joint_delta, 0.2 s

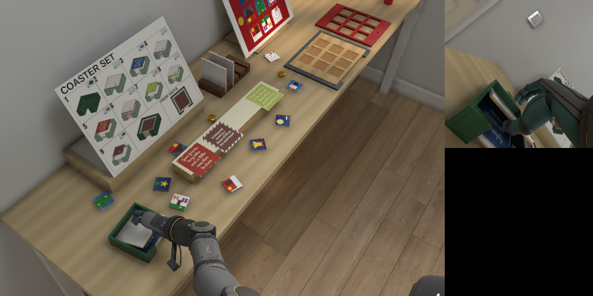R joints -58 57 -57 109 -21 -42 52, 617 128 65, 50 5 -86, 81 32 49, 42, tips 13 9 104, 18 64 105, 4 64 105. Torso joints 506. Base. Camera 30 374 1094, 49 -43 -76, -66 -75 0

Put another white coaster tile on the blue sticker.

R557479537477390496567508t501494499i500501500m500502500
